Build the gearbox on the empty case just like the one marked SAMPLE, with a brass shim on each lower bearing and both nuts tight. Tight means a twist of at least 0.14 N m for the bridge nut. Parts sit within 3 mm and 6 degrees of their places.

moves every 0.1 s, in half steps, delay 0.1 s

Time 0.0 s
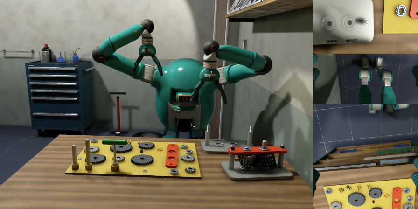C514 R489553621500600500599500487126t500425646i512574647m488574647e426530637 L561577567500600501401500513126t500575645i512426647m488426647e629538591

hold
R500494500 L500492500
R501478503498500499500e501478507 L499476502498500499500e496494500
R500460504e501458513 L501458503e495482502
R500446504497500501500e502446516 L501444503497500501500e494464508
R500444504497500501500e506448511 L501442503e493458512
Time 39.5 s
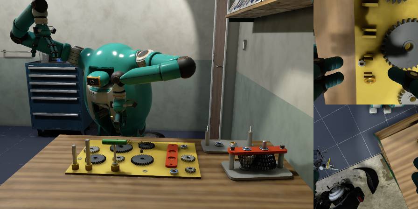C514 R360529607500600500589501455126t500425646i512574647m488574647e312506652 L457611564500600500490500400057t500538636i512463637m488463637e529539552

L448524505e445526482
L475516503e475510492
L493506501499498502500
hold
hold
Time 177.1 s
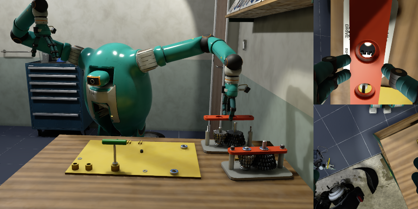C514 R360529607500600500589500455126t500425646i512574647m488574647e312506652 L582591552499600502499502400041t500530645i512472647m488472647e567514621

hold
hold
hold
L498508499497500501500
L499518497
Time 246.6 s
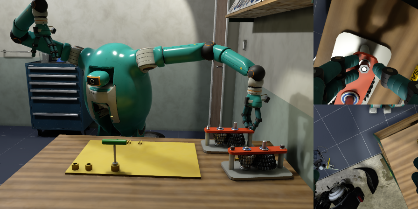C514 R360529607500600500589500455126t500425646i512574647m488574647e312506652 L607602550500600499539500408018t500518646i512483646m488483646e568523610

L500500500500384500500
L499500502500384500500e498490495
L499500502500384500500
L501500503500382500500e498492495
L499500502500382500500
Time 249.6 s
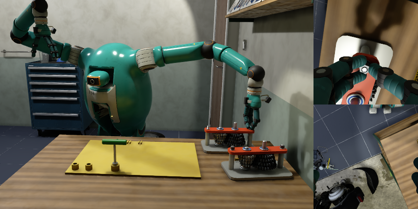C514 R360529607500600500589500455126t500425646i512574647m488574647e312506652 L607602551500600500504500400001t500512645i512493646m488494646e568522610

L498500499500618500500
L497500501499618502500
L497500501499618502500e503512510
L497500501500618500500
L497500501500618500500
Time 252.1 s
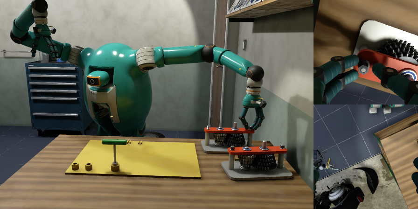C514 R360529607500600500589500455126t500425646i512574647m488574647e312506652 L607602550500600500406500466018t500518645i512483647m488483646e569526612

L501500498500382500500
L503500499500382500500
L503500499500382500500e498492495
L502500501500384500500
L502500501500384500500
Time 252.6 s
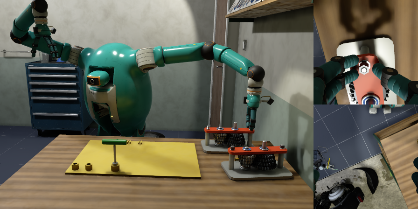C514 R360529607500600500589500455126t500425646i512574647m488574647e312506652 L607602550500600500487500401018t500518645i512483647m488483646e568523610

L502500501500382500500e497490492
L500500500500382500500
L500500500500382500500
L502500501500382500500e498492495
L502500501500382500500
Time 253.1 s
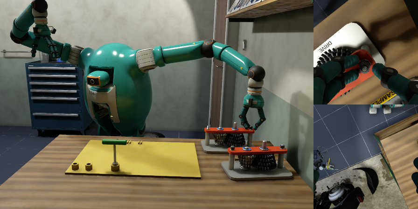C514 R360529607500600500589500455126t500425646i512574647m488574647e312506652 L607602550500600500582500443018t500518645i512483647m488483646e567519608

L501500503500382500500
L499500502500382500500e497490497
L497500501500382500500t500498500i500503500m500502500
L497500501500384500500t500496500i500505500m500504500
L499500502500382500500t500496500i500505500m500504500e496490494
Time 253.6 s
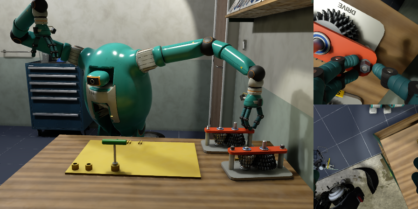C514 R360529607500600500589500455126t500425646i512574647m488574647e312506652 L608602551500600500588500547017t500517645i512483647m488483646e566517607

L499500502499384502500t500496500i500505500m500504500
L497500501499384502500t500501500i500505500m500504500
L498500499500402500500t500501500i500505500m500504500e498492495
L498500499501430498500i500505500m500505500
L498500499500476500500i500505500m500505500e495492491
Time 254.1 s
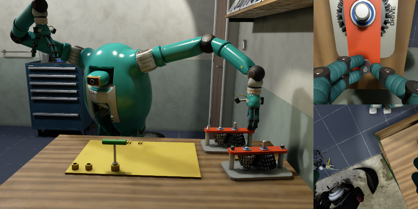C514 R360529607500600500589500455126t500425646i512574647m488574647e312506652 L607602551500600500505500600008t500515645i512491647m488489646e565514605

L500502500500528500500m500505500
L502500501500572500500t500498499i500502499m500501499
L502498501500600500500t500494498i500503498m500503498
L502500501500614500500t500492497i500505497m500503498e507510509
L503500499501618498500i500506497m500504498
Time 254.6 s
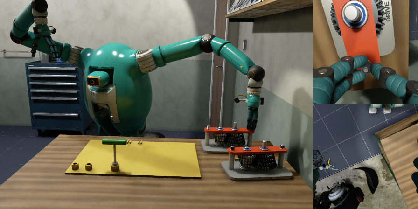C514 R360529607500600500589500455126t500425646i512574647m488574647e312506652 L607602551500600500537500593004t500514645i512494647m488493646e565514604

L503500499501618498500i500507497
L501500498500618500500t500493497m500505498e504514506
L502500496500616500500i500508497m500504499
L502500496500616500500
L502500496498618499500e505512509
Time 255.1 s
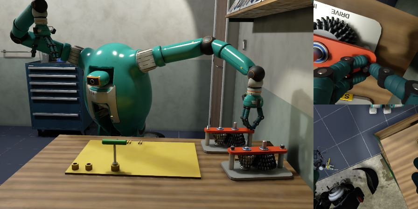C514 R360530607500600501589500455126t500425646i512574647m488574647e312506652 L607603551500600500600500510001t500513644i512494647m488494645e566517606

L502500496498618499500
L500500496500618500500e504514506
L500500496501618498500
L499500497498618499500
L499500497498618499500t500494498i500510495m500503499e504514510
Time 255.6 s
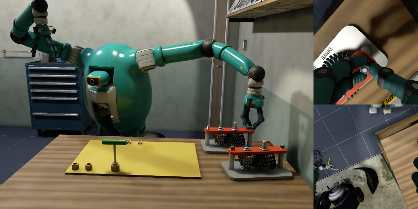C514 R360529607500600500589500455126t500425646i512574647m488574647e312506652 L607603551500600500554500416001t500512644i512493647m488494646e567520608

L499500497500618500500
L499500497500618500500
L498500499500618500500e503512508
L496500498498618499500
L496500498499616502500
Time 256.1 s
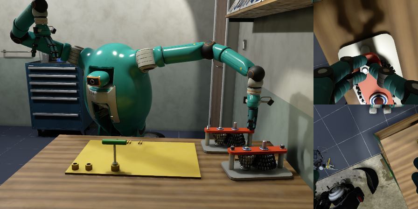C514 R360529607500600500589500455126t500425646i512574647m488574647e312506652 L607603551500600500450500414001t500512645i512494647m488494646e568523610

L498500499499618502500e502514505
L498500499500618500500
L497500501500618500500
L497500501500618500500e502512505
L499500502499616502500t500494498i500509496m500502500
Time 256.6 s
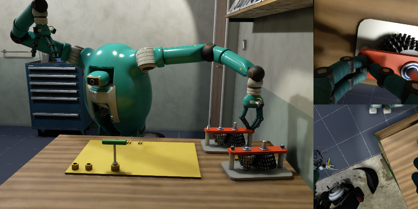C514 R360529607500600500589500455126t500425646i512574647m488574647e312506652 L607603551500600500400500505001t500513645i512493647m488494646e568525611

L499500502499598502500t500498499i500504498m500501500
L499502502500572500500t500501500i500499500m500499500
L497502501500542500500t500502500i500498500m500498500e503508503
L497500501500516500500t500503500i500497500m500496500
Lt500504500i500496500m500495501
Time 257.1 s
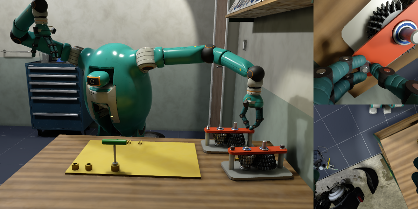C514 R360529607500600500589500455126t500425646i512574647m488574647e312506652 L607603551500600500432500573004t500514645i512491647m488494645e569527613

Lt500504500i500491499m500490501
L501500498t500501500i500491499m500489501
Li500494499m500489501
Lt500500501i500499500m500495500
L500500500500490500500m500500501
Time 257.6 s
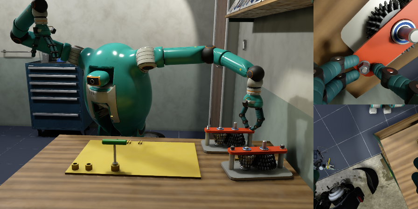C514 R360529607500600500589500455126t500425646i512574647m488574647e312506652 L607603551500600500433500574018t500518645i512482646m488483646e569528613

L500500500500466500500t500501500m500502500
L498500499500438500500
L499500497500408500500e500494496
L499500497500390500500
L501500498500382500500e498492495
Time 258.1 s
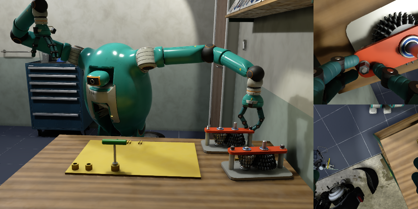C514 R360529607500600500589500455126t500425646i512574647m488574647e312506652 L607603551500600500408500539018t500518645i512483646m488482646e569526612

L501498498500382500500
L501498498500382500500e498492495
L501498498500384500500
L503500499500382500500
L503500499500384500500e498492495
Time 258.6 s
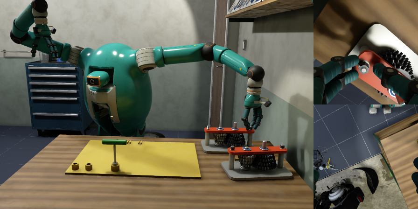C514 R360529607500600500589500455126t500425646i512574647m488574647e312506652 L607602550500600500423500436018t500518645i512483646m488483646e568524611

L503500499500382500500
L501500498500382500500
L502500501500382500500e498490495
L502500501500384500500
L502500501500384500500
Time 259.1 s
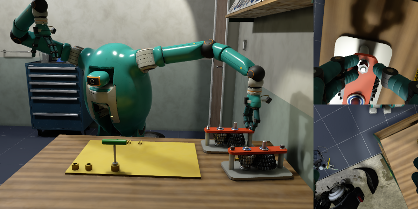C514 R360529607500600500589500455126t500425646i512574647m488574647e312506652 L607602550500600500522500402018t500518645i512483646m488483646e567521609

L502500501500382500500e498490495
L500500500500382500500
L501500503500382500500
L499500502500384500500e496490494
L499500502500382500500
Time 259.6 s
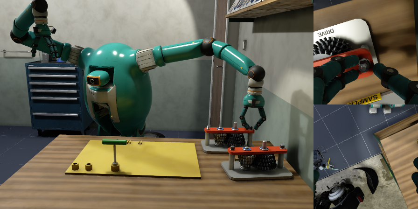C514 R360529607500600500589500455126t500425646i512574647m488574647e312506652 L608602551501600500597499475018t500518645i512483646m488483646e566517607

L499500502500382500500
L499500502500382500500t500495500i500504500m500505500e496492494
L499500502500384500500
L498500499499384502500t500495500i500504500
L498500499499382502500t500495500i500504500m500505500e496492494
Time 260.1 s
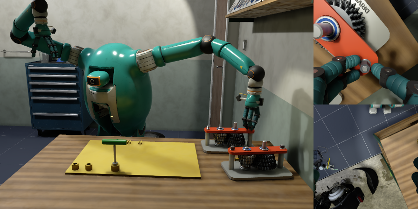C514 R360530607500600500589500455126t500425646i512574647m488574647e312506652 L608602551501600501567499575012t500515645i512485646m488486646e565515605

L498500499500394500500t500500499i500504500m500505500
L496500498500418500500t500500499i500504500m500505500
L498502499500456500500i500504500m500505500
L500500500500508500500i500504500m500505500
L502500501500556500500t500500501i500505500m500500499
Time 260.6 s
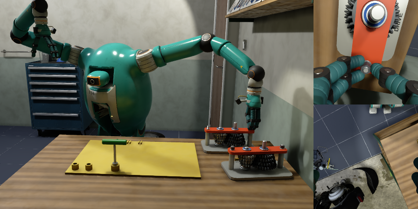C514 R360529607500600500589500455126t500425646i512574647m488574647e312506652 L607602551500600500491500600006t500515645i512491646m488492647e564513603

L502500501500592500500t500499500i500500499m500501499
L502500501500610500500t500495498i500501498m500503498
L502500501500616500500t500492496i500504497m500506498
L503500499498618499500t500492497i500506498e505510509
L501498498498618499500
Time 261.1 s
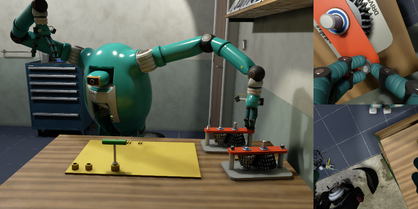C514 R360529607500600500589500455126t500425646i512574647m488574647e312506652 L607603551500600500566500575003t500514645i512492646m488494646e565514604

L501498498500618500500i500507498
L502500496501618498500i500508497e506512507
L502500496501618498500t500493497
L502500496500616500500i500507497
L502500496500618500500i500509496e503512508
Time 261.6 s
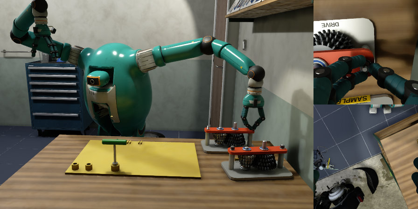C514 R360529608500600500589500455126t500425646i512574647m488574647e312506652 L608602551500600500597500475001t500513645i512492646m488496646e566516606

L499500497498618499500
L499500497498618499500
L499500497498618499500e503512508
L499500497500616500500
L499500497500618500500e503514508
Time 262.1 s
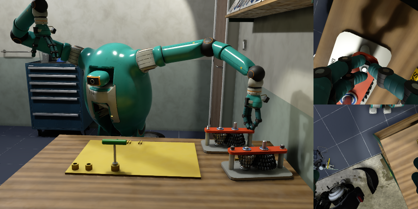C514 R360529607500600500589500455126t500425646i512574647m488574647e312506652 L607603551500600500522500403001t500512645i512491646m488495646e567519608

L499500497498618499500
L498500499497618501500
L498500499500616500500e504514506
L501500498500618500500
L500500500500618500500
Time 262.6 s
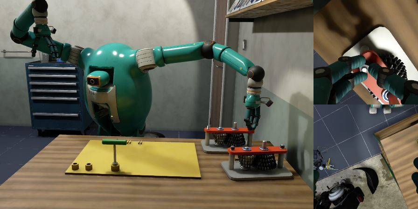C514 R360529607500600500589500455126t500425646i512574647m488574647e312506652 L607603551500600500423500436001t500512644i512491646m488496646e568522610

L500500500500618500500e503512508
L500500500500618500500
L500500500499618502500t500494498i500509496m500502500
L500500500500606500500t500496499i500506498m500501500e500512504
L500500500500586500500t500499500i500501500m500498501
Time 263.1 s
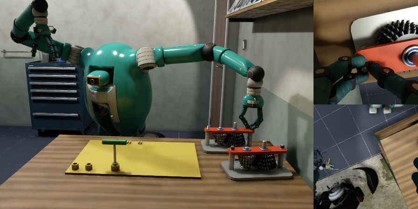C514 R360529608500600500589500455126t500425646i512574647m488574647e312506652 L607603551500600500408500538001t500513645i512491646m488498645e568525611

L499500497500556500500t500501500i500499500m500495501
L499500497499526502500t500503500i500498500m500493501
Lt500504499i500497499m500492501
L497500497t500505500i500494499m500486502
Lt500503501i500494500m500485502
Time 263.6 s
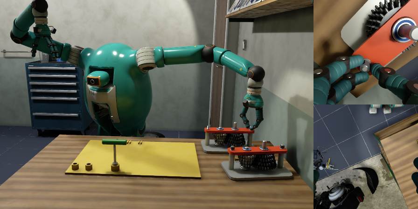C514 R360529608500600500589500455126t500425646i512574647m488574647e312506652 L607603551500600500433500575006t500515645i512489647m488496645e569526612

L497496501m500487501
L499474502500498500500m500494501
L497448503500494500500m500500501
L472434504500480500500m500502500e501482529
L446434506500468500500t500498500i500501500m500504500e502482542
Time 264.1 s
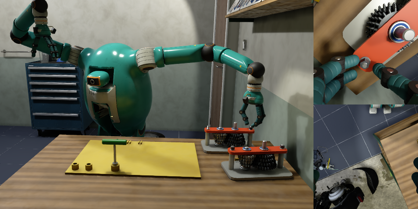C514 R360529607500600500589500455126t500425646i512574647m488574647e312506652 L606597551500600500432500573019t500518646i512483647m488481647e568524613

L423454507500464500500t500496499i500503499m500502499e501484546
L407480509502462501500t500499500i500501500m500501500e500488543
L401500509502462501500i500501500m500501500
L402512507500462500500e495476524
L399518508499460502500
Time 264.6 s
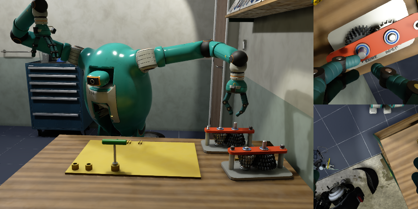C514 R360529607500600500589500455126t500425646i512574647m488574647e312506652 L586587553501600500412500548015t500516645i512484646m488484647e569520625

L399520508501460503500
L399522508499460502500
L403522510500462500500e499494497
L401520509499462502500e500498489
L400520506499462502500e499498480
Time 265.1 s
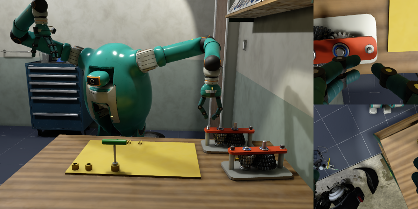C514 R360529607500600500589500455126t500425646i512574647m488574647e312506652 L558593556501600500401501513015t500517646i512485646m488484647e567516627

L400522506500460500500e500496470
L402522507500460500500e499496461
L401520509499462502500e497496454
L399522508499462502500e494496441
L399522508500460500500e490498429
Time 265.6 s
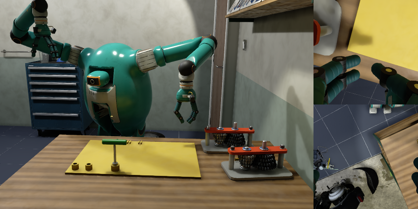C514 R360529607500600500589500455126t500425646i512574647m488574647e312506652 L531598558500600500402500478015t500517646i512485646m488484647e567514618

L400520506499460502500e485500420
L400520506499460502500e480500412
L399520508499462502500
L399522508499462502500
L399522508499460502500
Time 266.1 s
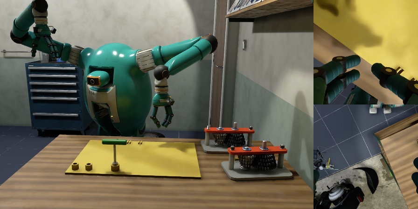C514 R360529607500600500589500455126t500425646i512574647m488574647e312506652 L504604560500600500416500445015t500517646i512485646m488484647e562514595

Re501500498 L400520506499460502500e433500390
L404520508499462502500e419496393
L404520506497462501500
L403524510500462500500
L399526508501462503500
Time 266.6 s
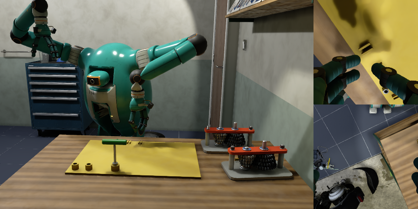C514 R360529607500600500589501455126t500425646i512574647m488574647e312506652 L478610563500600500441500420015t500517646i512485646m488484647e542514566

L403528510499462502500e392516427
L423528509499472502500e409518447
L446528506499484502500e436520467
L471518501
L491506501
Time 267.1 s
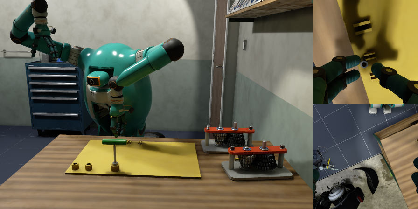C514 R360529607500600500589500455126t500425646i512574647m488574647e312506652 L456617565500600500465500406015t500517646i512485646m488484647e517519548

hold
hold
hold
L502504501
L504508502
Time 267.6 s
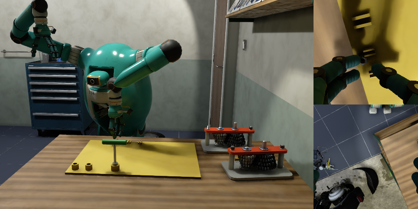C514 R360529607500600500589500455126t500425646i512574647m488574647e312506652 L455618565500600500465500406015t500517646i512485646m488484647e515520548

L504512502
L504512502
L504510502
L502510501
L502512501
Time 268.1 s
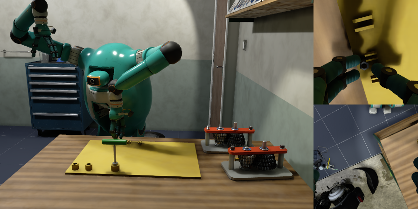C514 R360529607500600500589500455126t500425646i512574647m488574647e312506652 L456621565500600500465500406015t500517646i512485646m488484647e516522548

L502512501
L500510500
L498508499
hold
L500500500
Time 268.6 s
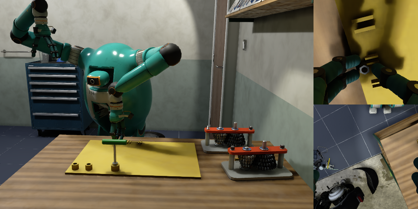C514 R360529607500600500589500455126t500425646i512574647m488574647e312506652 L456623566500600500465500406015t500516646i512485646m488484647e515523547

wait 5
Lt500497500i500503500m500504500
Lt500495500i500504500m500505500
Lt500495500i500504500m500501500
Lt500495500i500505500m500500499
Lt500494500i500505500
Li500505500
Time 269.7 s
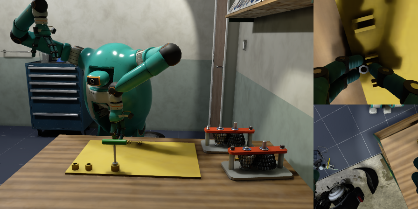C514 R360529607500600500589500455126t500425646i512574647m488574647e312506652 L456623566500600500465500406008t500512646i512489646m488484647e515523547

Lt500494499i500505500
Lt500496498i500502499m500503499
Lt500494496i500504497m500506498
Li500505497m500506498
Lt500493497
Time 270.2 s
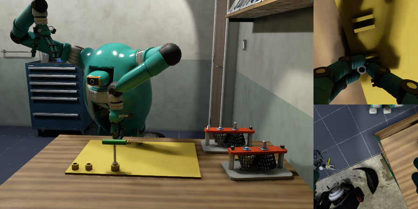C514 R360529607500600500589500455126t500425646i512574647m488574647e312506652 L455623566500600500465500406003t500509646i512492647m488485646e515523547

Lt500494498i500505498
Lm500504499
hold
hold
L502490501
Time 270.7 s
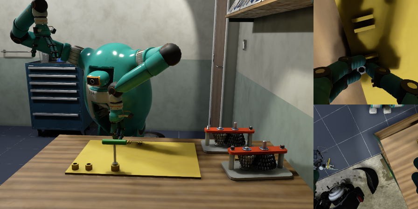C514 R360529607500600500589500455126t500425646i512574647m488574647e312506652 L455623566500600500465500406002t500508645i512492646m488486646e515523547

L504478500500498500500
L523464497500480500500
L546454493500460500500t500497499i500504499m500503499
L573456491499442502500
L591464490499428502500
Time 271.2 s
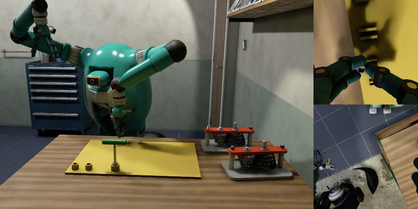C514 R360529607500600500589500455126t500425646i512574647m488574647e312506652 L461616565500600500479500402001t500508645i512492646m488486646e523519551

L598472488502424501500t500496498
L599476486502424501500
L600478489500424500500
L601480490501424498500
L600480487501424498500
